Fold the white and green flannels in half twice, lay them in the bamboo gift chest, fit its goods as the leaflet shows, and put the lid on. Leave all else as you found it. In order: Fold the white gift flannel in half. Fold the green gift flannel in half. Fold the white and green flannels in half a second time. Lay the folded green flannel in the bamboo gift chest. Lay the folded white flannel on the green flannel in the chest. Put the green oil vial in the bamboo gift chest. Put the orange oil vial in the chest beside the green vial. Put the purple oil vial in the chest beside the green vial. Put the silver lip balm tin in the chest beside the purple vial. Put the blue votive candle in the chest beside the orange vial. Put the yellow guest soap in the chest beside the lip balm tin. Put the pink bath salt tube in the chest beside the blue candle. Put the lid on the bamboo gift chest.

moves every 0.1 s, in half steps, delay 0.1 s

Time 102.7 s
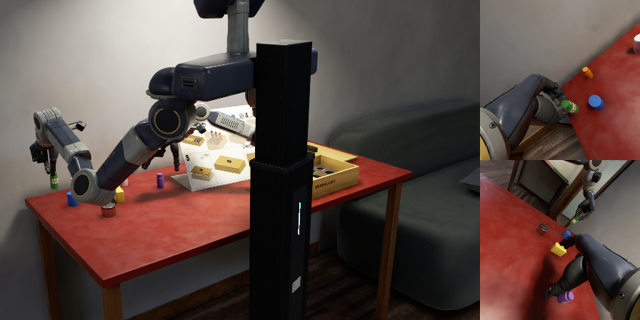C518 R427644665479597490412477459096t515488623i524606624m507607626r490540566l479539560e531631686 L341639640497600505552506415011t515470624i524440626m506446624r490459559l479459553e399623561

Lm500501500l500499499
Lr500499498l500499499
Lt502492498i499508498l500500499
Ll500500499
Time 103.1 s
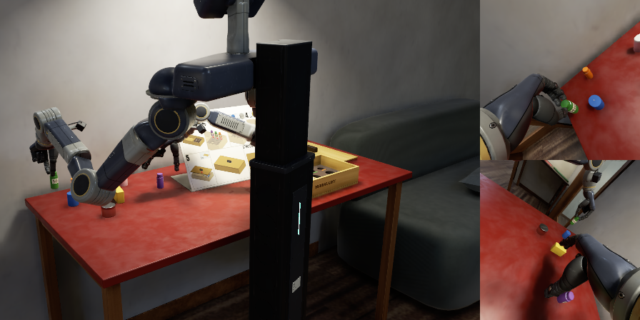C518 R428644665479597490412477459096t515488623i524606624m507607626r490540566l479539560e531631686 L341639640497600505552506415011t515469624i524440626m506447624r490458557l478458552e399623561

hold
hold
Lt503491498i498508497r499499499
hold
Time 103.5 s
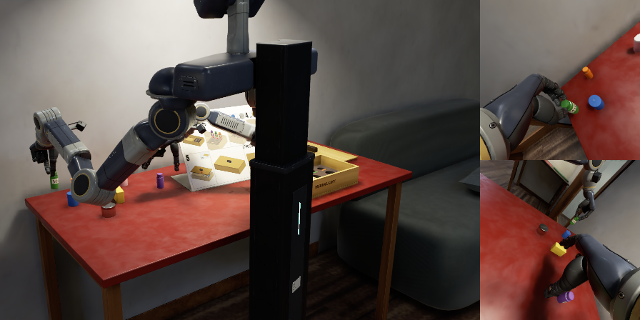C518 R428644665479597490412477459096t515488623i524606624m507607626r490540566l479539560e531631686 L341639640497600505552506415011t515469624i525440626m506447624r490457556l478458551e399623561

hold
Lm500501499
hold
Lt503490497i498509497
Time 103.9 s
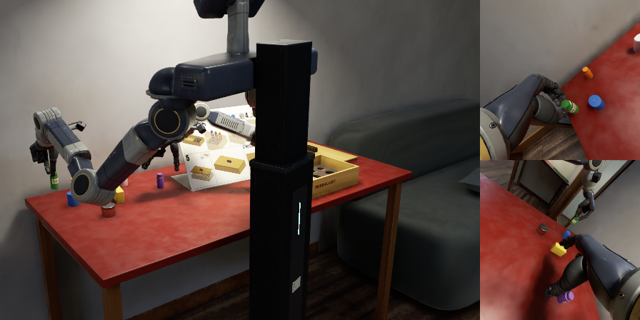C518 R428644665479597490412477459096t515488623i524606624m507607626r490540566l479539560e531631686 L341639640497600505552506415011t515469624i524440626m506447623r490457556l478458551e399623561

Lm500501500
hold
hold
hold
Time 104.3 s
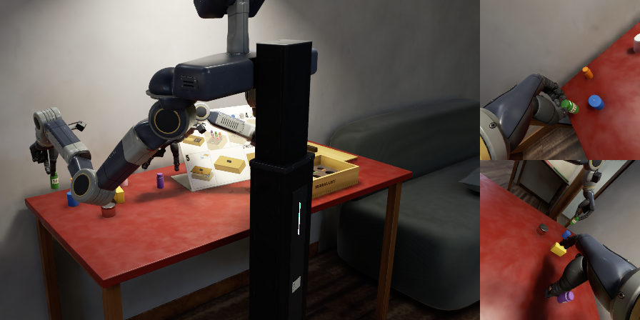C518 R428644665479597490412477459096t515488623i524606624m507607626r490540566l479539560e531631686 L341639640497600505552506415010t515469624i524440626m506447624r490457556l478458551e399623561

Lt503489498
Lt503489497i498510497
hold
hold
hold
